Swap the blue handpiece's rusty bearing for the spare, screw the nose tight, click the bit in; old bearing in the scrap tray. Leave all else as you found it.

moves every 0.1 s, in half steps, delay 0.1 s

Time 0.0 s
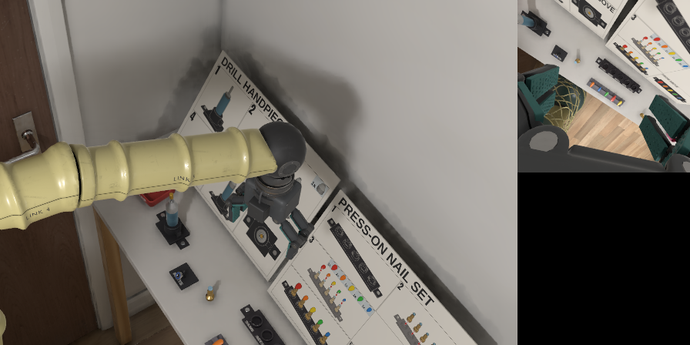C553 R521796441500600500581500441112e413717391

hold
R500498500
R500490500e500490500
R500480500e500478500
R497470500e500468500
R497462500e500462500
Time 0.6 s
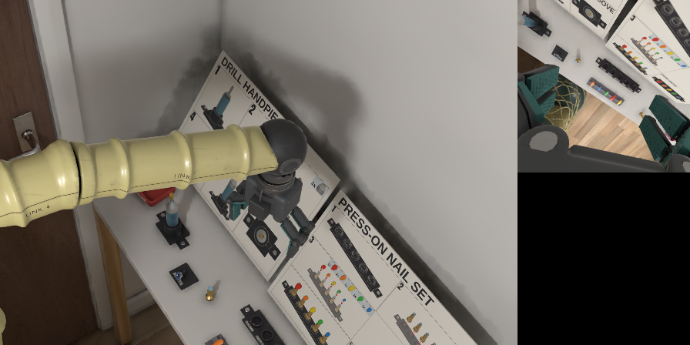C553 R521793441500600500581500441112e413713391

R500454500e500458500
R500446500e499456499
R500450500e499456499
R499452501e500456500
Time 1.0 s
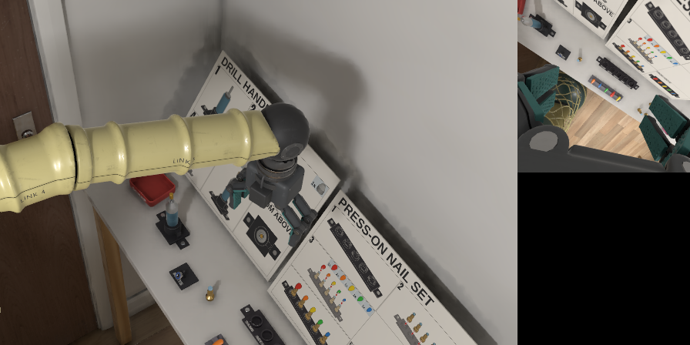C553 R521783441500600500581500441112e413703391

R499456501e500456500
R500458500e500456500
R500458500e500458500
R500458500e500458500
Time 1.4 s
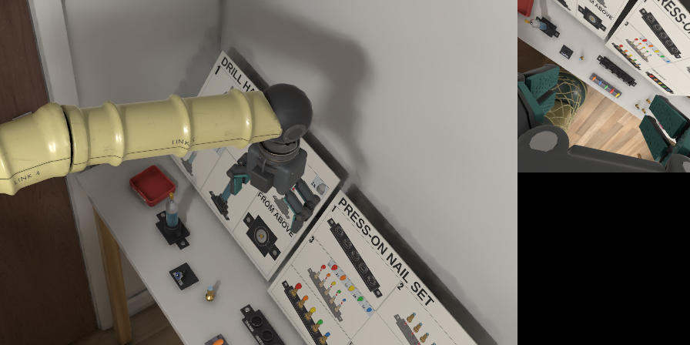C553 R521773441500600499581500441112e413694391

R500458500e500458500
R500456500e500458500
R499458501e500458500
R499458501e500458500
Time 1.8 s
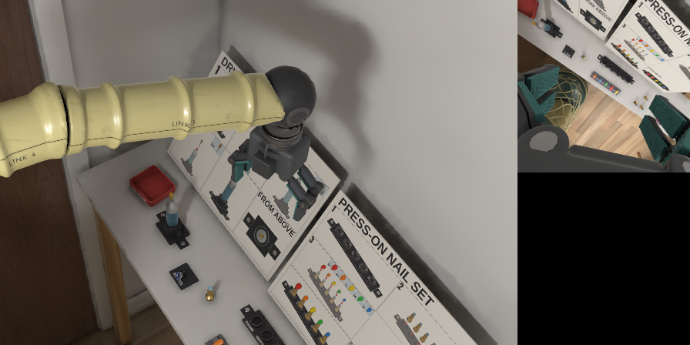C553 R521764441500600500581500441112e413685391

R499458499e500458500
R499458499e500458500
R500458500e500458500
R499458501e500458500
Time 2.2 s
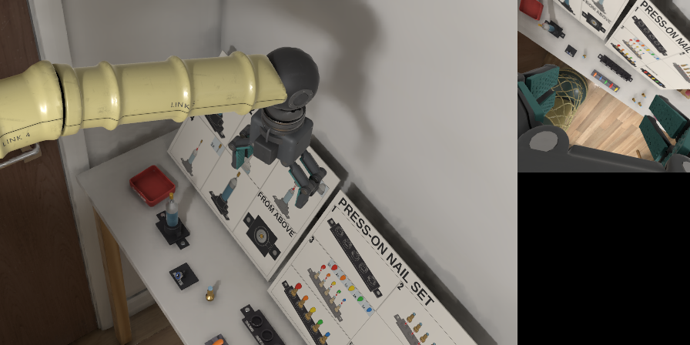C553 R521755441500600500581500441112e413676391

R499458501e500458500
R500458500e500458500
R500458500e500458500
R500458500e500458500
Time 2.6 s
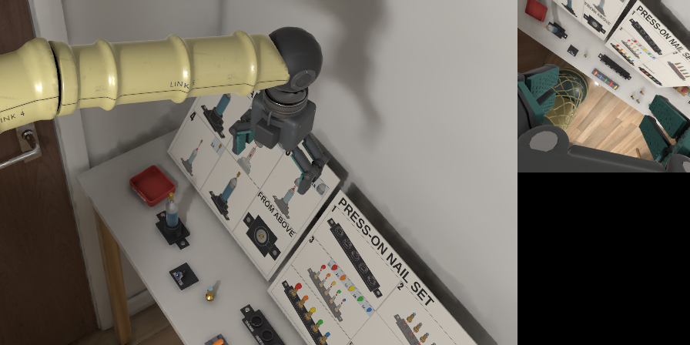C553 R521745441500600499581500441112e413666391

R500460500e500458500
R497466500e501458501
R497474500e500464503
R500484500e500478503
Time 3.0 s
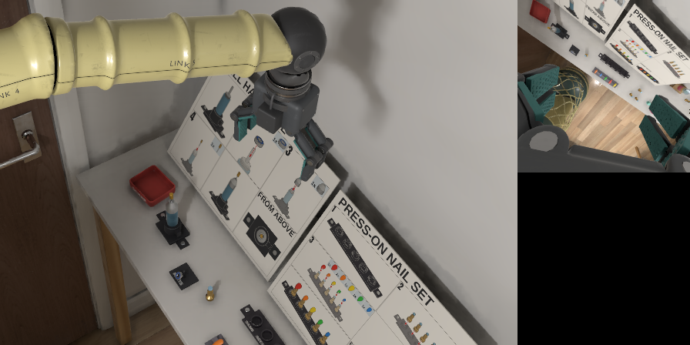C553 R521738441500600500581500441112e413658391

hold
hold
hold
hold
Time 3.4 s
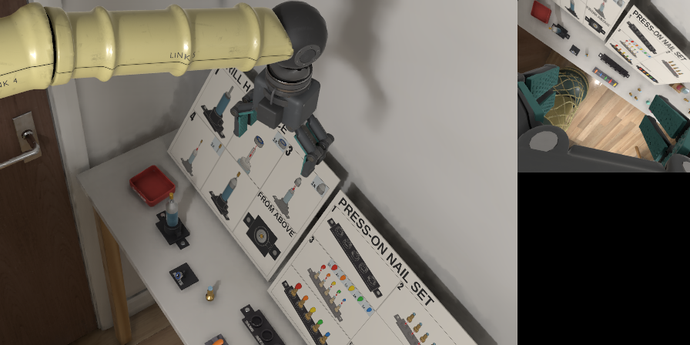C553 R521737441500600499581500441112e413657391

E500503
E502519
E504543
E505560
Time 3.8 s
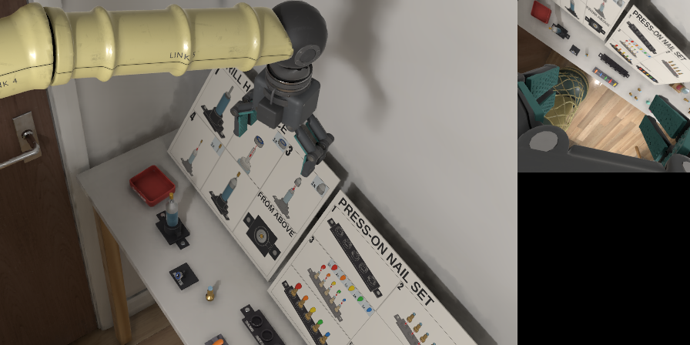C553 R521736441500600500581500441112e413657391

E505557
hold
hold
hold
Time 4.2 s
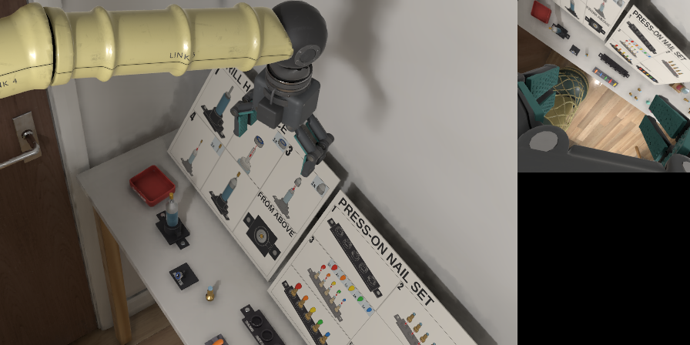C553 R521736441500600500581500441112e413657391

hold
hold
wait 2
R494520502500498500460
R490544506502496499460
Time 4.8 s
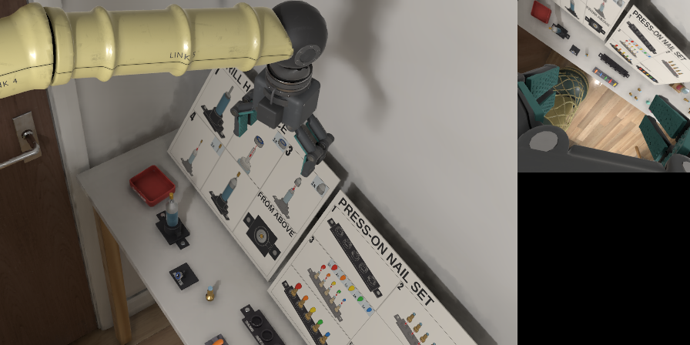C553 R521738441500600500581500442110e413657391

R484570509502494499460
R478586511502494499460
R473596515503494497461e510500499
R469596516506492498500e517494483
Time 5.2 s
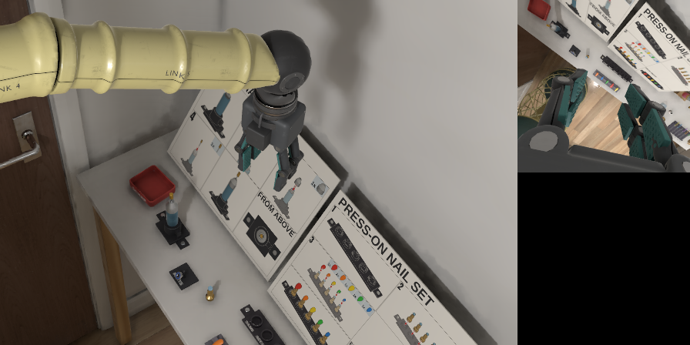C553 R516756444501600501584500445034e414657392

R463594519510492494500e510494484
R457590521513494491500e498496491
R451586526518494490500e497496490
R447584530519494489500
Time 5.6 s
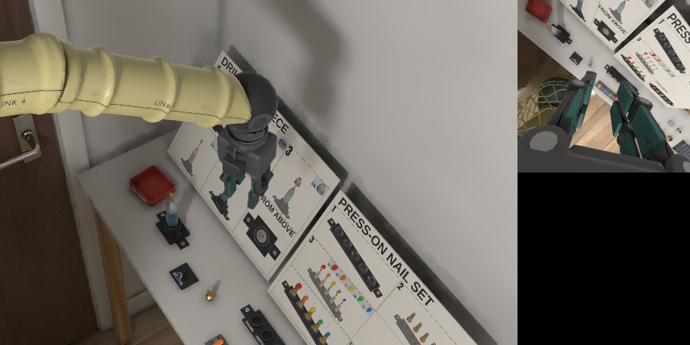C553 R507776448506599510587500450032e415656390

R447582530524494488500
R444580530525494486500
R441578532528494486500
R439576534528492486500
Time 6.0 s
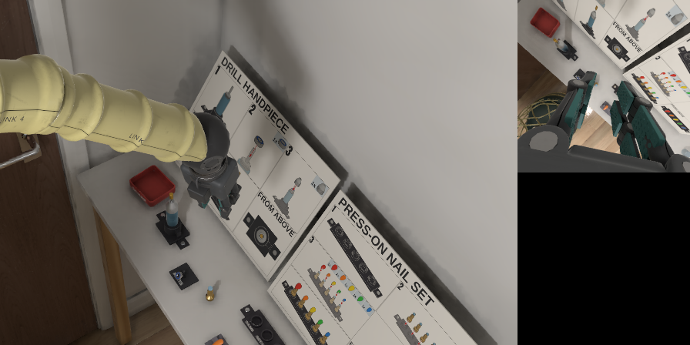C553 R495795455515595528589500454032e421655385

R445572531526492488500
R451568529526492488500
R460560527528492489500
R468548525528488489500e680544458
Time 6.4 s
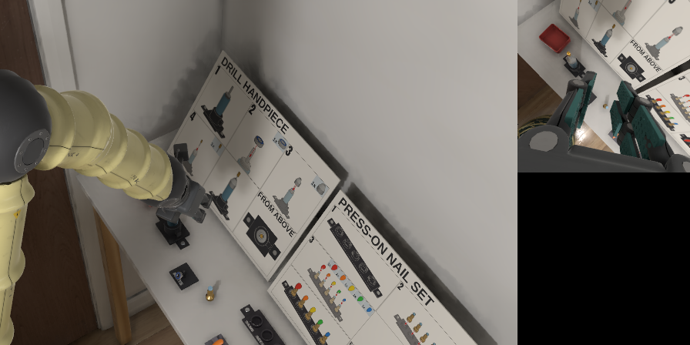C553 R484810462521586546591499459032e451657376

R476540524528486489500e662556474
R477540528533482490500e652570490
R479542531541476489500e657592499
R483542533546472489500e663612502
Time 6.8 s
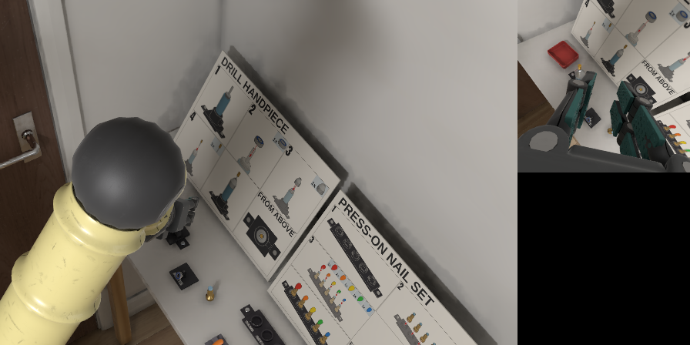C553 R479819468520571568596499472032e483671374

R491536532547470491500e653622500
R494532529549470492500e651638489
R494532529550470497500e646654480
R498536528551472498500e610642505
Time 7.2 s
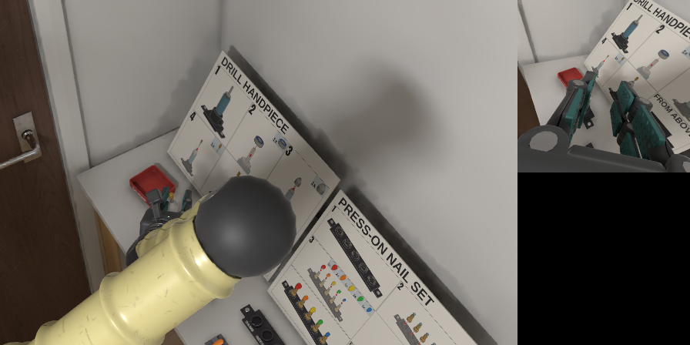C553 R477826475506542591600500493032e513699374

R499546530552474500500e568626555
R495552531551476501500e540618590
R492552528542482503500e532616578
R494546518532490504500e532608549
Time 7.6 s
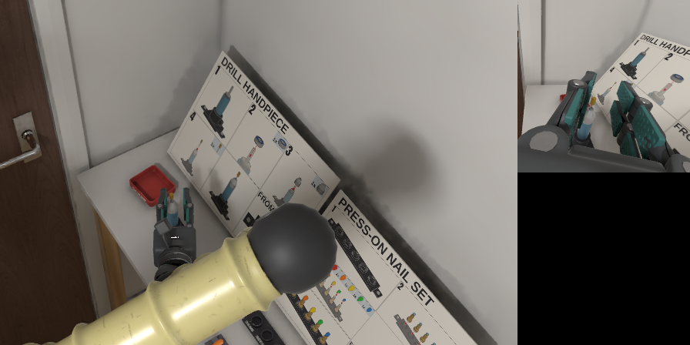C553 R476836481490509599600500510032e524724388

R501530507520498501500
hold
hold
hold
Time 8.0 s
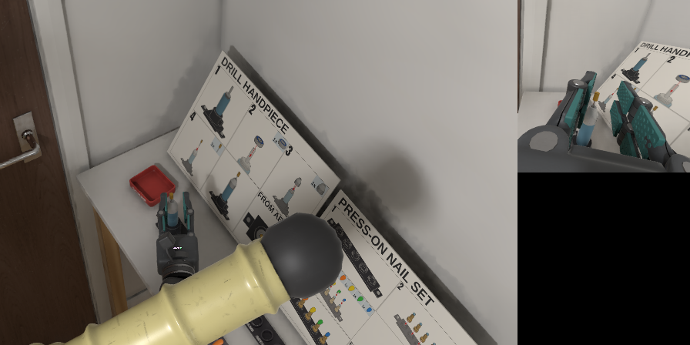C553 R476839482490500599599500510032e526733391

hold
hold
hold
R500500500
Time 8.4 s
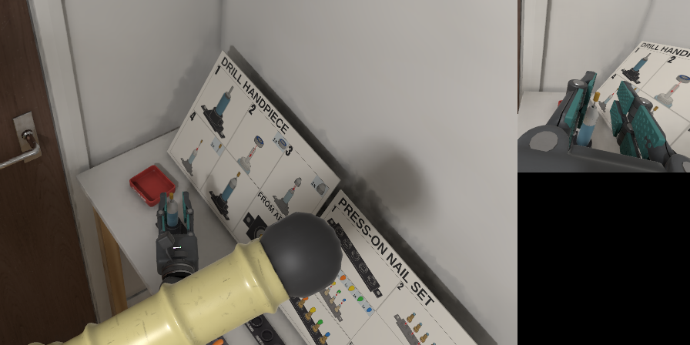C553 R476840482490500599599500510032e526733391

hold
hold
R494502511500500500492
R487502525
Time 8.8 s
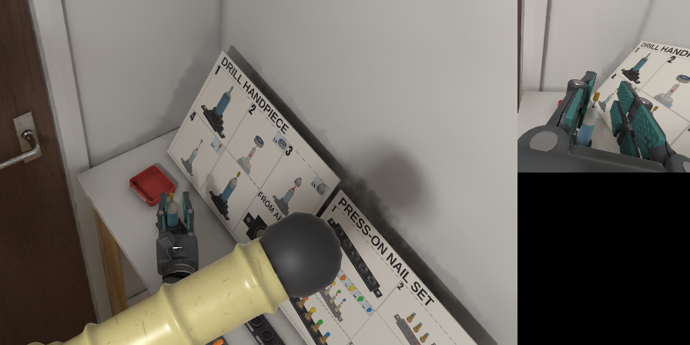C553 R476840483490500599599500510028e526733392

R486500530
R491500526
R496500514
hold
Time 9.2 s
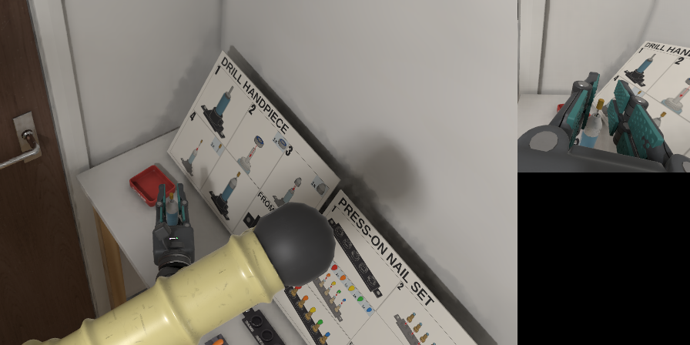C553 R474840488490500599599500510024e524734396

hold
R500498500500500500476
hold
hold
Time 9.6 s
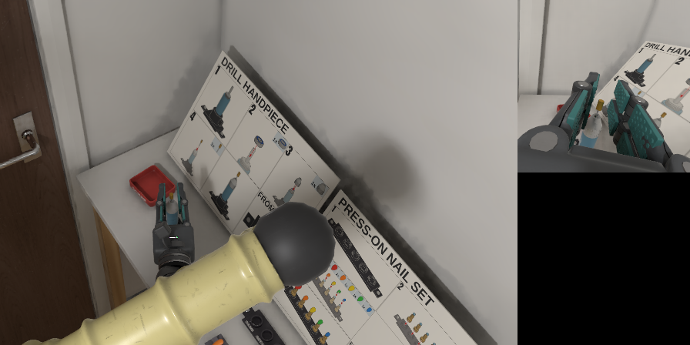C553 R474840488490500599599500510010e524733396

hold
hold
hold
R500490500
R500482500
